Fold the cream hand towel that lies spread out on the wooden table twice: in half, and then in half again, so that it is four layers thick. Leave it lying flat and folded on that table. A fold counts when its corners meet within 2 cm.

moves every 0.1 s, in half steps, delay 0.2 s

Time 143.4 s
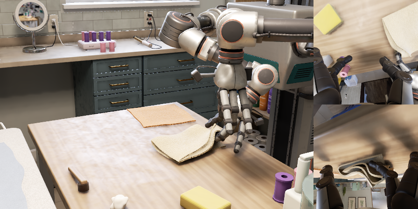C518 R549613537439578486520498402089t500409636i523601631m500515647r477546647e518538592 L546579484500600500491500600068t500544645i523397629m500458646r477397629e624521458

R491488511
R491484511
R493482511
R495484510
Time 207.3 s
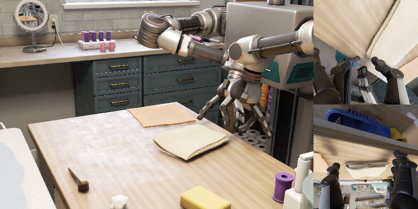C518 R555610559461581457574500433126t500424645i523574647m500574647r477574646e499543611 L562601531480598508409478536026t500523645i523397628m500479646r477397628e617517460

hold
hold
R496478502505502494500 L500482498t500503500i500500501m500496500r500501501
R492456505511506489500 L503462494t500509500m500490500
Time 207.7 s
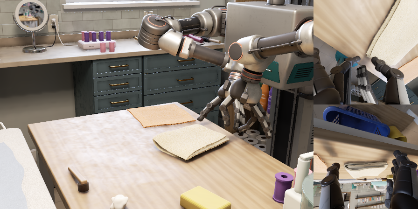C518 R555610559461581456574500433126t500424645i523574647m500574647r477574646e500543611 L562601531480598508409478536026t500523645i523397628m500479646r477397628e617518460

R483436511516510483500e475452538 L507446489t500514500m500485500
R474422518520512478500 L510436483t500518500m500483500
R468418525520512478500 L512434477t500519500m500482500e558490497
R463420531520512478500 L515438471t500520500m500481500
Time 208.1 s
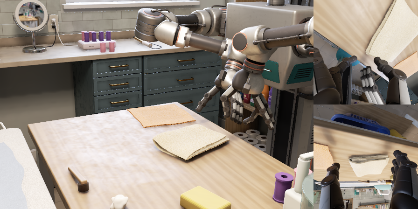C518 R552597562469589468569498428126t500424645i523574647m500574647r477574646e494534619 L563590528479598508410478536051t500534645i523397629m500466647r477398629e625516460

R458426539520512480500 L517442465t500520500m500481500
R458434540518512481500 L517448461t500521499m500481499
R460444539516510483500 L517458463t500520499m500481499
R465454535515508485500 L515466469t500518500m500483500
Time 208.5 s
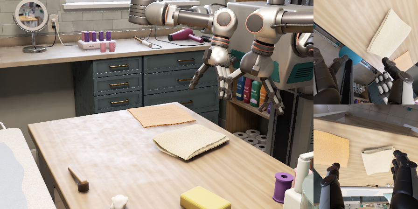C518 R544581570481597482563498422126t500424645i523574647m500574647r477574646e488525635 L567577521479597509410478536096t500557646i523397629m500443647r477398629e639517459

R472468526511506489500 L510478477t500511500
R480480516507504495500 L508486483m500495500
R491492509504502498500 L505494490t500504499
R498498502 Lt500503499
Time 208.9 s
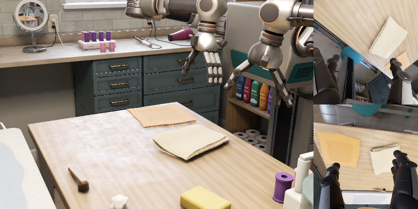C518 R538574576489599491559499419126t500424645i523574647m500574647r477574646e486521644 L570571516480598509410478537126t500573646i523397629m500426647r477398629e647521459

hold
hold
hold
hold
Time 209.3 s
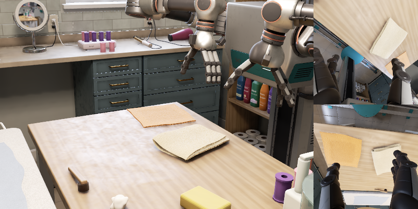C518 R537573576489599491559500419126t500424645i523574647m500574647r477574646e486521645 L570571515480598509410478536126t500576645i523397629m500426647r477398629e647521459

hold
hold
hold
hold
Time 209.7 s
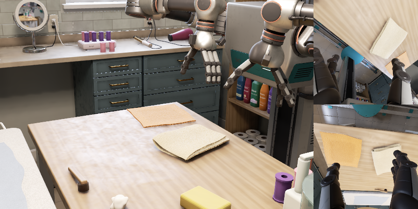C518 R537573576489599491559500419126t500424645i523574647m500574647r477574646e486521645 L570571515480598508410478536126t500576645i523397629m500426647r477398629e647521459

hold
hold
hold
hold
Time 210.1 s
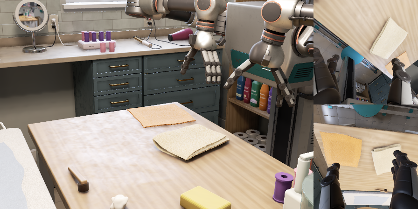C518 R537574576489599491559500419126t500424645i523574647m500574647r477574646e486521645 L570571515480598508409478536126t500576645i523397629m500426647r477398629e647521459

done
